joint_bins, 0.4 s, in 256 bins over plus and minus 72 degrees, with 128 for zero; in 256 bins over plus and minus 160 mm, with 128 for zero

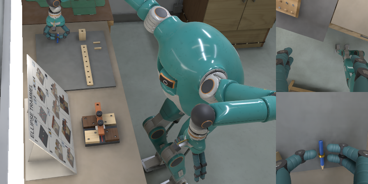R joints 124 101 -112 85 108 -74 25, 480 -539 30, -1 1 -100, 93 -37 -1, 20, tips 0 -19 129, 12 17 130, -12 18 130. L joints 68 132 -30 106 -53 95 -78, 353 463 238, 0 0 -100, 0 -100 0, 126, tips 0 75 145, 12 -74 147, -12 -74 147. Torso joints 376. Base. Camera 929 986 1339, -37 -57 -73, -89 46 9

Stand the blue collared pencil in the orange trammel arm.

126 127 128 128 128 130 128 40 128 128 128 128 128 128 128 128 128 128 128 128 128 128 128 128 255 128 128 128 128 128 128 128 128 128 128 128 128 128
